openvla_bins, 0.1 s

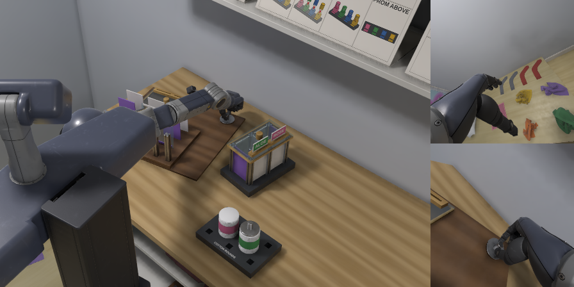R 45 -105 2020, 6 64 77, 44 -71 55, 4, tips 15 32 124, 16 58 125, 6 43 72, -10 40 64, -22 39 58. L -774 1 1429, -1 75 66, 85 35 -39, 96, tips 15 12 123, 21 -106 124, 4 -106 125, -13 -107 122, -28 -104 102. Base. Camera 1292, 1 -75 -66

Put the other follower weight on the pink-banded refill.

128 126 125 128 128 128 0 128 128 128 128 128 128 128 128 127 128 128 127 128 128 127 128 128 128 128 128 128 255 128 128 128 128 128 128 128 128 128 128 128 128 128 128 128 128 128 128
